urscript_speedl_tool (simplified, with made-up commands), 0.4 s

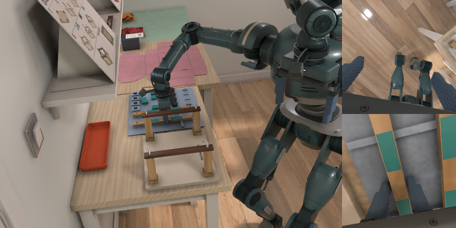R -90 817 1215, 0 100 0, -10 0 100, 30. L 266 442 667, 0 100 0, -65 0 76, 110. Base. Camera 840, -4 55 84, 100 8 0

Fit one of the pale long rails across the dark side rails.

right: speedl(in_tool([0.000, 0.000, 0.000, 0.00, 0.00, 0.00]), a=5)
right: rq_move(255)
left: speedl(in_tool([0.000, 0.000, 0.000, 0.00, 0.00, 0.00]), a=5)
left: rq_move(0)
set_base([0.000, 0.000, 0.000])
